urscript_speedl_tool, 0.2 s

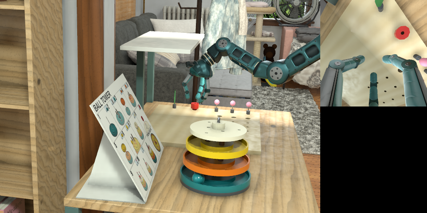R 166 484 1912, -18 98 -4, 98 18 13, 49, tips 0 -33 152, 28 16 152, -29 16 152. Base. Camera 585, 1 27 96, 100 -3 0

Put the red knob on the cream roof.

speedl(in_tool([0.214, 0.050, 0.042, 0.12, 0.07, 0.38]), a=5)
rq_move(170)
set_thumb([0.000, 0.000, 0.000])
set_index([0.000, 0.000, 0.000])
set_middle([0.000, 0.000, 0.000])
set_base([0.000, 0.000, 0.00])
